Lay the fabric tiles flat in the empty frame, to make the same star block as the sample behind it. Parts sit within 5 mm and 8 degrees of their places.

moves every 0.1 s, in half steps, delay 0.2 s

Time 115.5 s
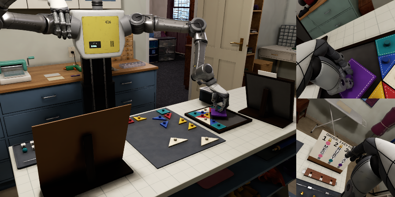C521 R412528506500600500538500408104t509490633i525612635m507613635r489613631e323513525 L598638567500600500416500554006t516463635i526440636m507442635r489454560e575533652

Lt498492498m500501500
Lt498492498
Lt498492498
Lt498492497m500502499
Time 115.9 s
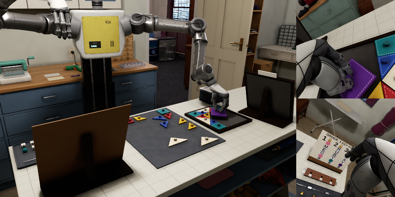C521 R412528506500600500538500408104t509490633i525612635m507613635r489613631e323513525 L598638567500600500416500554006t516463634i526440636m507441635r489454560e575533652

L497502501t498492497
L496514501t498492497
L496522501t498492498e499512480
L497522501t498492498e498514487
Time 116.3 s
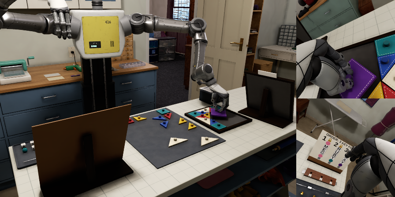C521 R412528506500600500538500408104t509490633i525612635m507613635r489613631e323513525 L598638567500600500416500554006t516463634i526440636m507441635r489454560e575533652

L497514501500500500500t497492498
L494508504t497492498
L492502504t497492498
L495502502t497492498i499507498
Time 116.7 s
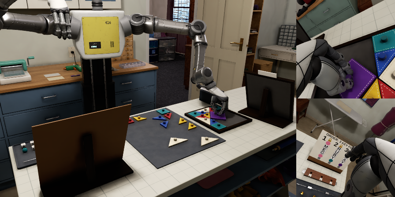C521 R412528506500600500538500408104t509490633i525612635m507613635r489613631e323514525 L598643567500600500416500554006t516463634i526440636m507441635r489454560e575536650

L497502501t497492497
Lt497491497
Lt497491497i498506498m500501500
Lt497491498
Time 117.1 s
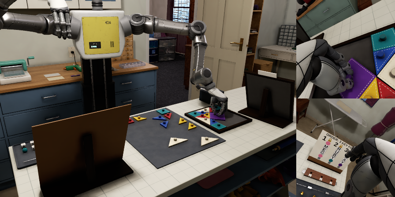C521 R412528506500600500538500408104t509490633i525612635m507613635r489613631e323514525 L597644567500600500416500554006t516463634i526440636m507442635r489454560e575537650

Lt497491498
Lt498495499i500503499
Lt500500499i500501500m500500499
L497498501t500501500i500499500
Lm500499500
Lt500501500i500499500m500498501
Li500499500
L497494501t499504500i500495500m500495500
L499492502t499507500i500489499m500489500r500502505
L499486502t499505500i500491500m500491500r500503507
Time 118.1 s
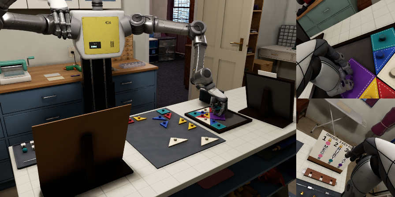C521 R412528506500600500538500408104t509490633i525612635m507613635r489613631e323514525 L597644567500600500416500554010t516465635i526438636m507440636r489454560e575537650

L497476501i500495500m500494500r501503507
L491470501500502500500t500499500r500501506
L475472499500506500500r500500504
L454478498500512500500
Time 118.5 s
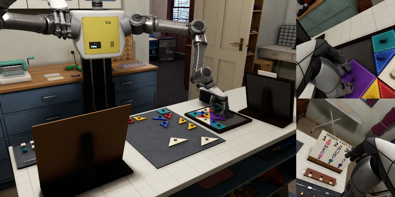C521 R412528506500600500538500408104t509490633i525612635m507613635r489613631e323514525 L597641567500600500416500554025t515471635i526429636m507430635r489457567e575535651

L427484497500518500500e501490498
L401490496500524500500r500500501
L383494493500528500500
L372498494501530503500
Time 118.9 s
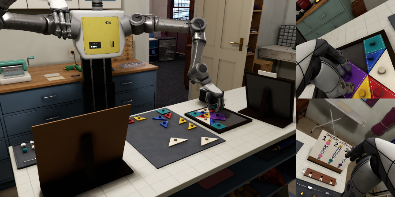C521 R412528506500600500538500408104t509490633i525612635m507613635r489613631e323514525 L587637566500600500421500561024t515470635i526429636m507429635r489457571e575532652

L369500492501532503500e498516476
L369500492500532500500e497518467
L370498493500532500500
L370500493499532502500
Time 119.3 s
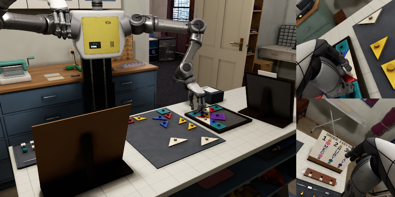C521 R412528506500600500538500408104t509490633i525612635m507613635r489613631e323514525 L561636565500600500436500577024t515470635i526429636m507429635r489457571e575534650

L370500493501532503500
L370498493501532503500e485536441
L373498492500532500500e484534434
L372500494500530500500e478542432
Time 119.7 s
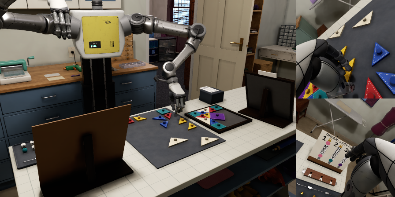C521 R412528506500600500538500408104t509490633i525612635m507613635r489613631e323513525 L532636563500600500456500590024t515470635i526429636m507429635r489457571e573542642

L370502493499530502500e471546428
L379504494499530502500e467544428
L395510496500528500500e465540434
L416514497502520501500
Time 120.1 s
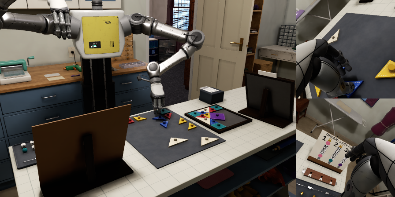C521 R412528506500600500538500408104t509490633i525612635m507613635r489613631e323513525 L504637561500600500478500598024t515470635i526429636m507429635r489457571e569551628

L443514498499514502500
L470510500499508502500
L489504502
hold
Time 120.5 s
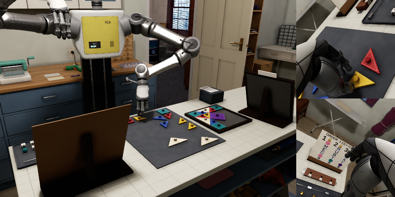C521 R411528506500600500538500408104t509490633i525612635m507613635r489613631e323513525 L486639560500600500495500600024t515470635i526429636m507429635r489457571e562559616

L501500503
hold
L502506501t501496500i500505500m500503500
L504518499t501494500i500507500m500505500
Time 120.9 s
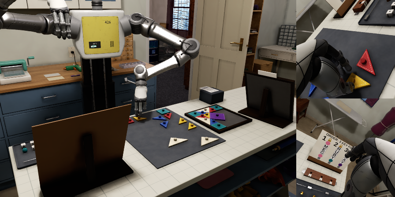C521 R412528506500600500538500408104t509490633i525612635m507613635r489613631e323513525 L484640560500600500496500600024t515470635i526429636m507429635r489457571e561560616

L504524499t501494500i500507500m500505500
L504518501t501495500i500507499m500505500
L502508501t501495500i500507499m500505500
L499504502t501495500i500506500m500505500
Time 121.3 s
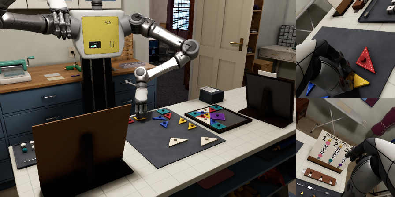C521 R411528506500600500538500408104t509490633i525612635m507613635r489613631e323513525 L485644559500600500496500600014t516465635i526435636m507434635r489457571e561562616

L499502502t500500499i499500500m500505500
Lt500500499m500505500
Lt501494498i499505498m500501499
L501502503t501489497i499507498m500501498r500500498
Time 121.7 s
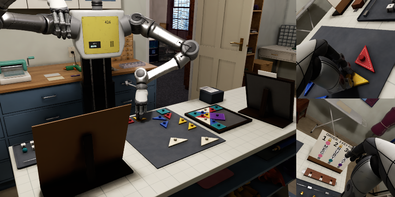C521 R411528506500600500538500408104t509490633i525612635m507613635r489613631e323513525 L485645559500600500496500600007t516463635i527439636m507439636r489457571e560563617

Lt502486497i499508498m500502498r500500497e500494494
Lt501488497r500500497
L501496503t501489497r500500497
L501484503t501489497r500500497
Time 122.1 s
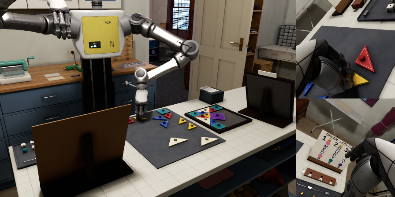C521 R412528506500600500538500408104t509490633i525612635m507613635r489613631e323513525 L485645559500600500496500600006t516462634i526440636m507440635r489457570e560562616

L508468501
L522458499t501489497r500499497
L543460499t501490497r500499497
L571468498e535438538
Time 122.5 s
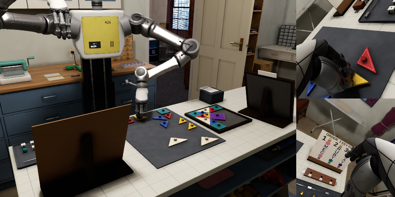C521 R412528506500600500538500408104t509490633i525612635m507613635r489613631e323514525 L486642559500600500496500600005t517461635i527440636m507440635r489457566e562560616

L595480496t501490497r500499497e538434554
L613492494e536434564
L624496492e528440563
L626498493t501490497r500499499e522448561
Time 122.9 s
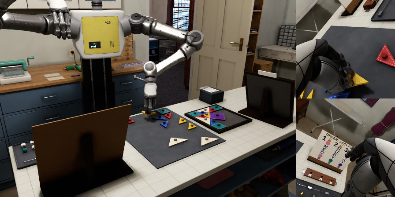C521 R411528506500600500538500408104t509490633i525612635m507613635r489613631e323514525 L500635558500600500496500600005t517461635i527439636m507440635r489455563e569548625

L625498495t501490497e516456555
L624498494t501490497r500499499e510464542
L624498492t501490497e507470534
L624498492t501490497e504472523
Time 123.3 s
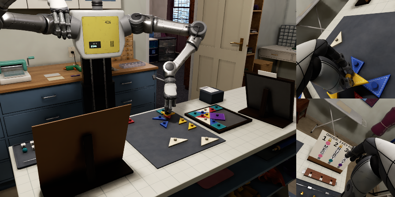C521 R412528506500600500538500408104t509490633i525612635m507613635r489613631e323514525 L527635556500600500496500600005t517461635i527439636m507440635r489454561e574536639

L626500493t501490497
L624498492t500490497
L624496492t500490497
L622500493t500490497
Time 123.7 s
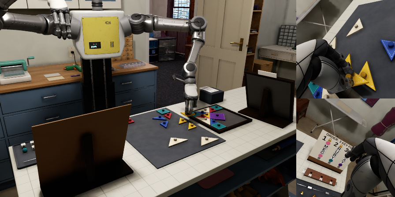C521 R412528506500600500538500408104t509490633i525612635m507613635r489613631e323514525 L555635554499600500496500600005t517461635i527439636m507440635r489454560e575530645

L615504495t500490497
L600506494t500490497
L579508495t500490497
L550510497t500490497
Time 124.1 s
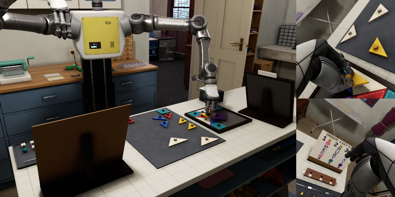C521 R412528506500600500538500408104t509490633i525612635m507613635r489613631e323514525 L582636553499600500496500600005t517461635i527439636m507440635r489454560e575528644

L528506500t500490497
L510502502t500490497
Lt500490497
Lt500490497
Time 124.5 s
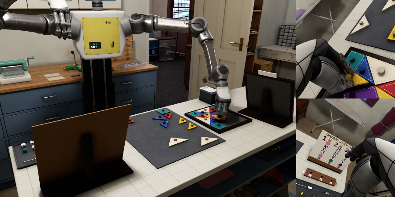C521 R412528506500600500538500408104t509490633i525612635m507613635r489613631e323514525 L595638551499600500496500600005t517461635i527439636m507440635r489454560e574531640

Lt500490497
L497502501501498498500t500490497
L496514501501494498500t500490497
L496522501500494500500t500490497
